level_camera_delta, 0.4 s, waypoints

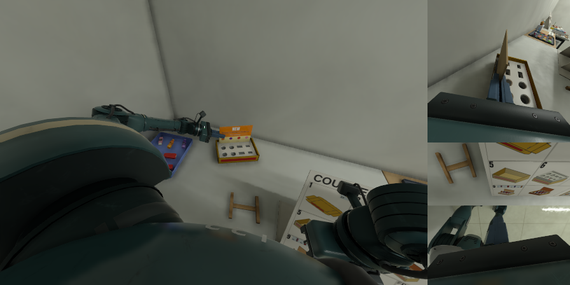R 211 371 50, 0 100 -1, 99 0 -16, 0. L 45 484 561, 93 35 9, 10 -1 -100, 2. Base. Head 42 44. Camera 570, 0 69 72, 100 0 0

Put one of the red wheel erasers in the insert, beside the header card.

R500500500500500500501 L498500504500493500520 B500500500 E499500
